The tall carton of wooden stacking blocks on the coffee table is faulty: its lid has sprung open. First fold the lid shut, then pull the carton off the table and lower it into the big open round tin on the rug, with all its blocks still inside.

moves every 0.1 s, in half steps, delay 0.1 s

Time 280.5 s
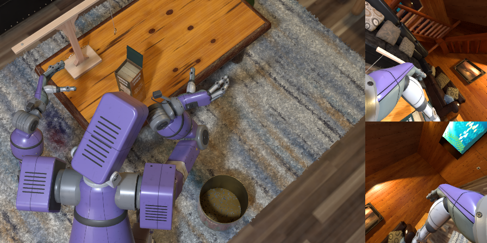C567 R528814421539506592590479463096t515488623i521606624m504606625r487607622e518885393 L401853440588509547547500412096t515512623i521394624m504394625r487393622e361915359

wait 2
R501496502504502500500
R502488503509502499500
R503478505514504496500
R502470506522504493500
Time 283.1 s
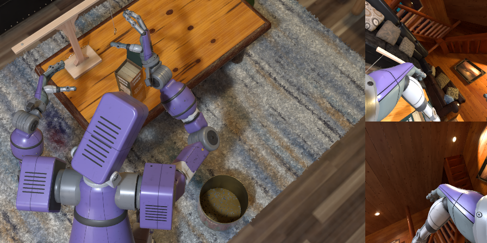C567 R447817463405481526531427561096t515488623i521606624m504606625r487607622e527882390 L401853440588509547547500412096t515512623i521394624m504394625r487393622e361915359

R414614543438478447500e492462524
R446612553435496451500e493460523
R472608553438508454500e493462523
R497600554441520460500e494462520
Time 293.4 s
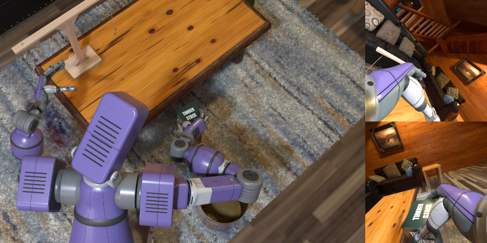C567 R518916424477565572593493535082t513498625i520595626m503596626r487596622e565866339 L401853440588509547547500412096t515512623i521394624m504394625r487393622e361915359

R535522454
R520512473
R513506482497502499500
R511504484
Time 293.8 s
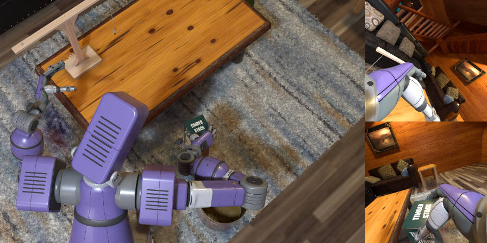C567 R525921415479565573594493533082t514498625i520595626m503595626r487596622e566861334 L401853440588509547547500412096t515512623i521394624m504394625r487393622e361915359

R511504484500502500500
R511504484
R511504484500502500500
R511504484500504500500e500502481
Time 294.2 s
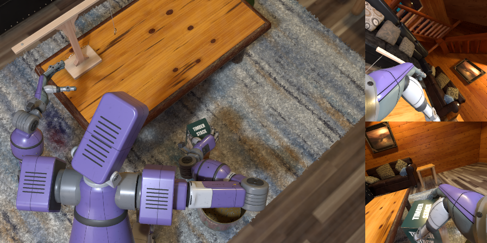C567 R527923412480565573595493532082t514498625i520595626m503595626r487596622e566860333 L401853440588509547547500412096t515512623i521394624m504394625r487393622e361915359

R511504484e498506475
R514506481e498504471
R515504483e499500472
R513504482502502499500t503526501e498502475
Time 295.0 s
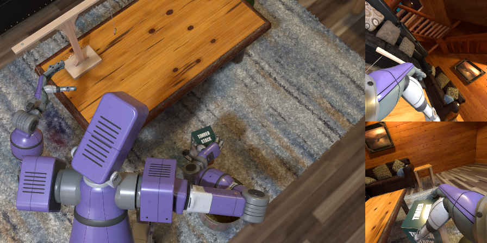C567 R532927405482565574595493529082t514498625i520594626m503595626r487596622e566861322 L401853440588509547547500412096t515512623i521394624m504394625r487393622e361915359

R513506482e498500478
R522510472502504499500e491506449
R536524453500506500500e478516410
R547528439502506499500e460522378
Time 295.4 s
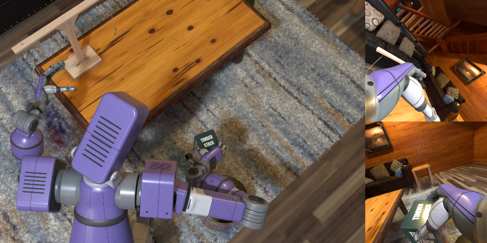C567 R536930401484566574596493527082t514498625i520594626m503595626r487596622e563863311 L401853440588509547547500412096t515512623i521394624m504394625r487393622e361915359

R553534430502506499500e444524368
R553534430502508499500e430526372
R551534432500508500500e418528384
R549532433500508500500e410530396
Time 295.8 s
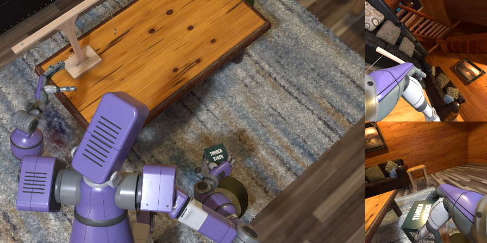C567 R549938385488565575597493522082t514498625i520594626m503595626r487596622e550869286 L401853440588509547547500412096t515512623i521394624m504394625r487393622e361915359

R551534432500508500500e402534411
R549534433500508500500e400540429
R544532436500508500500e405538444
R536524448500506500500e421536465
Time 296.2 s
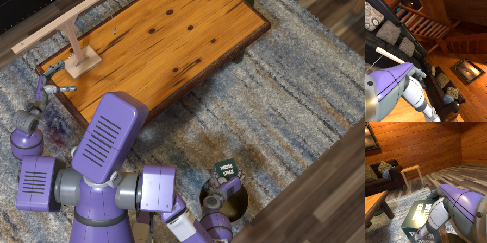C567 R558945373491566575598493517082t514498625i520594626m503595626r487596622e530876270 L401853440588509547547500412096t515512623i521394624m504394625r487393622e361915359

R527516461e438528478
R518508476500502500500e459520488
Re481510496
R501496497e497500499
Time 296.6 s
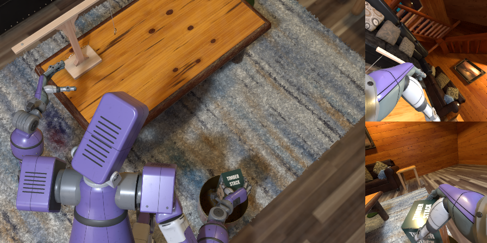C567 R563949366493566575599493515082t514498625i520594626m503595626r487596622e521881267 L401853440588509547547500412096t515512623i521394624m504394625r487393622e361915359

Re502496499
hold
R499500498e480516499 L500506500
R501514497e450546496 L498520501e488514496
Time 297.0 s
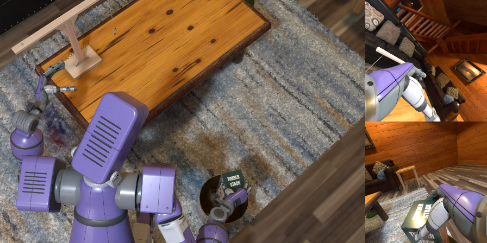C567 R563950366493566575599493515082t514498625i520594626m503595626r487596622e519882267 L401853440588509547547500412096t515512623i521394624m504394625r487393622e361916359

R501532497e436570503 L498538501e478528495
R499544498e439578508 L498554504497500499500e470536491
R500548500e451572512 L500564507497500499500e478542488
R500546500e463564512 L500570512496500500500e489546490
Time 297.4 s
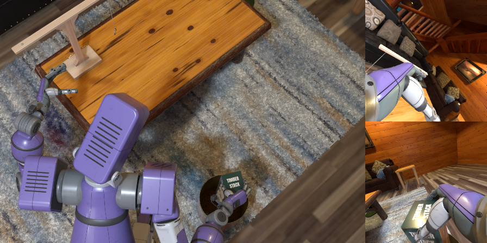C567 R563959366493566575599493515082t514498625i520594626m503595626r487596622e507898269 L401864441588509547547499412096t515512623i521394624m504394625r487393622e356923356

R500534500e472550508 L499560510496500500500e495546503
R498516501e479534504 L500536507e494534516
R497502499502500499500 Le496516512
R499494498
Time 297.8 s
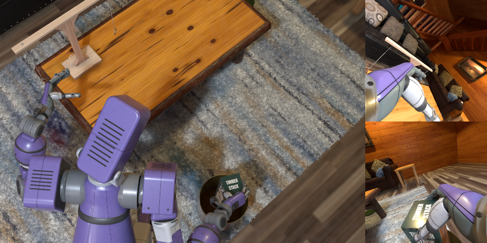C567 R563964366493566575599493515082t514498625i520594626m503595626r487596622e502906270 L401873443588510547547497412096t515512623i521394624m504394625r487393622e355930358

L499498498
hold
hold
R500522500
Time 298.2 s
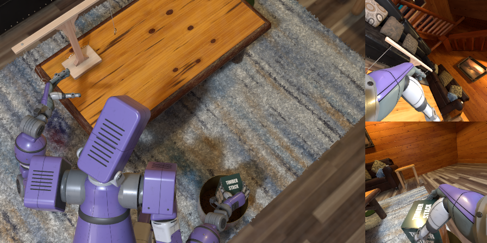C567 R563964366493565576599493515082t514498625i520594626m503595626r487596622e502906270 L401872442588511547547497412096t515512623i521394624m504394625r487393622e355930358

R500548500
R499576498
R499590498
R499602498
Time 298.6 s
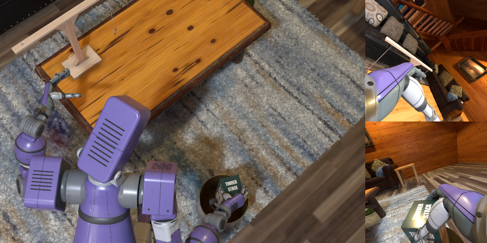C567 R563976366493565576599493515082t514498625i520594626m503595626r487596622e501914276 L401872442588511547547497412096t515512623i521394624m504394625r487393622e355930358

R500606500
R500606500498500501500
R499604498
R499602498
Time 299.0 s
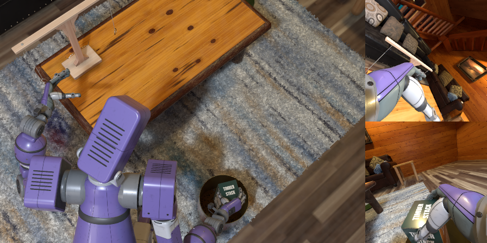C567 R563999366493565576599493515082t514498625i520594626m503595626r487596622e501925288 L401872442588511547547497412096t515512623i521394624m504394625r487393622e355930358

R500594500
R500580500
R500564500
R501544497
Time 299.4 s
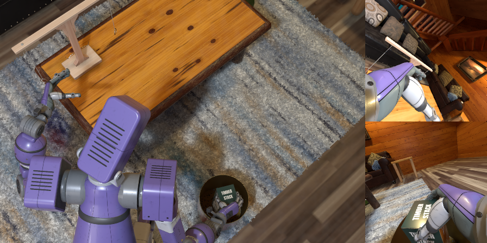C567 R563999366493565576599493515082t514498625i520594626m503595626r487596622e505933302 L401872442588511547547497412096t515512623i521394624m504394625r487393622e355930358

R501530497
R501522497
R500518500
R500510500
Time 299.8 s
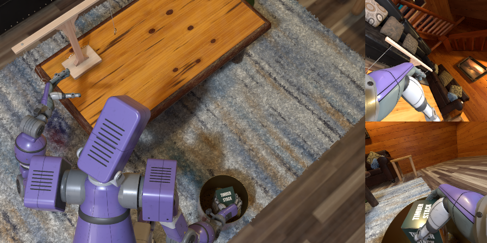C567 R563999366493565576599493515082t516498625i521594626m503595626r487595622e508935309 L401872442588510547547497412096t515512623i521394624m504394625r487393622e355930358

hold
Rt500526501i500482501r499494500
hold
R497508499t499519502i500486502m500495501r500496500
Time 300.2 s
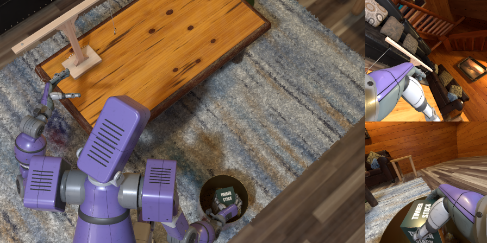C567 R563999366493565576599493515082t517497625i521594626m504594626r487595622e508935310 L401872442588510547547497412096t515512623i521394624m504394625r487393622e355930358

Rt500507501i500496501m500498500r500499500 L500500500
R497506499t500500501i500501500m500501500r500501500
Rt500499500i499501500m500502500r500502500
R496504500i499502500m500502500r500502500
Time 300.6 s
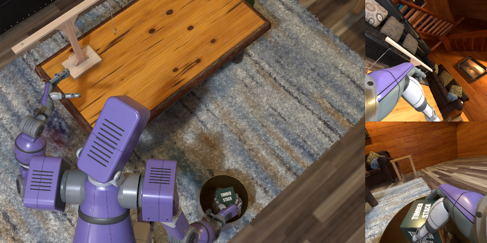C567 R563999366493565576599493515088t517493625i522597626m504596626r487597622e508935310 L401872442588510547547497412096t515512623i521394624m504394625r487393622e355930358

R498502501t500501500i499501500m500503500r500503500
R499496498t500497499i500504500m500507500r500507500
R501478494t499495499i500505500m500509500r500509500
R501458490t498495498i500506498
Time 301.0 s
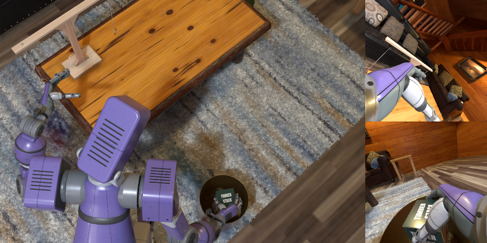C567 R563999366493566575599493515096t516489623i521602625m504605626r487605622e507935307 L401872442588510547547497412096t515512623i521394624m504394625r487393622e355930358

R504440483t498496499i500504499
R504430473t499499500m500501499
R507422460t500501500
R511420450
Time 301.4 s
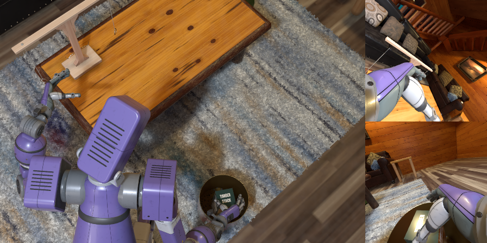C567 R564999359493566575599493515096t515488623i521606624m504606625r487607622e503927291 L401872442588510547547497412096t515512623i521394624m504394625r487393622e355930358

R514422448
R512428452
R508444464e496460457
R505462475
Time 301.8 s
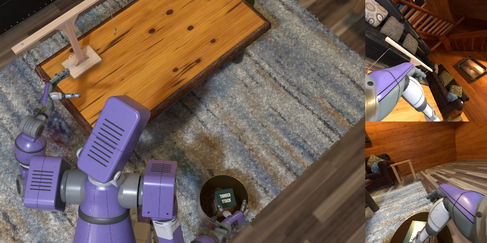C567 R566994350493566575599493515096t515488623i521606624m504606625r487607622e503916278 L401872442588510547547497412096t515512623i521394624m504394625r487393622e355930358

R503482486
R501494494
hold
hold
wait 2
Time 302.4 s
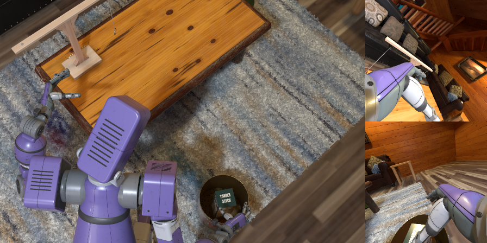C567 R567993349493565575599493515096t515488623i521606624m504606625r487607622e503914277 L401872442588510547547497412096t515512623i521394624m504394625r487393622e355930358

hold
R500502500
hold
hold
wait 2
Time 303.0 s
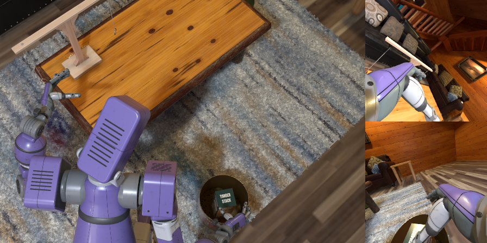C567 R567993349493565575599493515096t515488623i521606624m504606625r487607622e503915277 L401872442588510547547497412096t515512623i521394624m504394625r487393622e355930358

hold
hold
hold
hold
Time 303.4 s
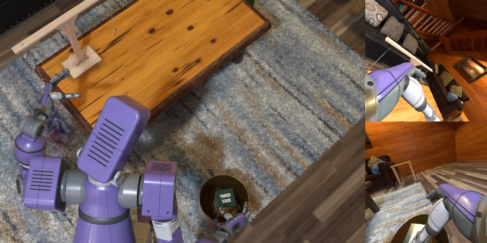C567 R567993349493565575599493515096t515488623i521606624m504606625r487607622e503915277 L401872442588510547547497412096t515512623i521394624m504394625r487393622e355930358

hold
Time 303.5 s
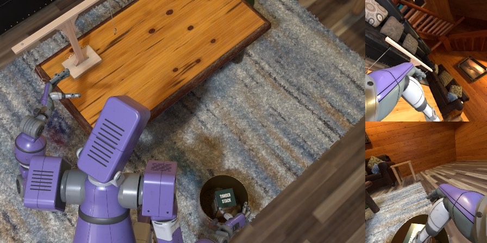C567 R567993349493565575599493515096t515488623i521606624m504606625r487607622e503915277 L401872442588510547547497412096t515512623i521394624m504394625r487393622e355930358

hold
hold
hold
hold
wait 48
done
